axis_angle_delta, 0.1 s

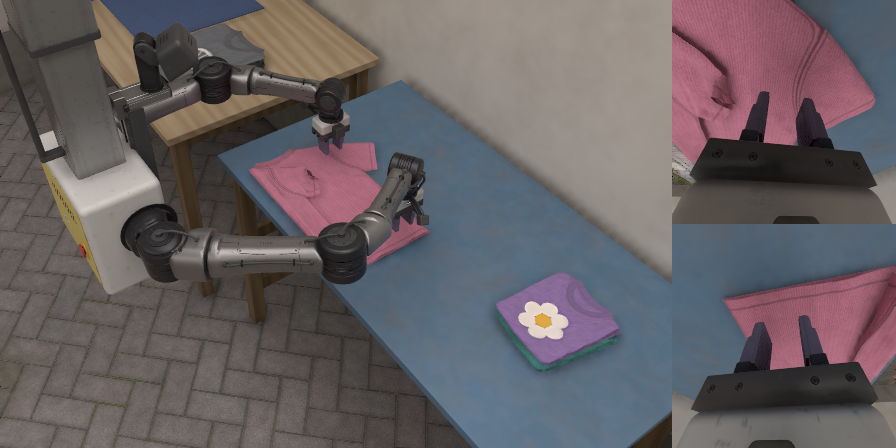R 626 -320 66, 0 0 -100, -100 0 0, 36. L 650 30 65, 0 0 -100, 100 0 0, 36. Camera -249 -1253 1347, 41 57 -71, 82 -57 1

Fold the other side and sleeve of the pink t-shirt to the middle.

right position: 1.2 0.0 -0.5; rotation: 0.86 0.49 0.13 0.1; gripper: 3.2
left position: 0.0 0.0 -0.1
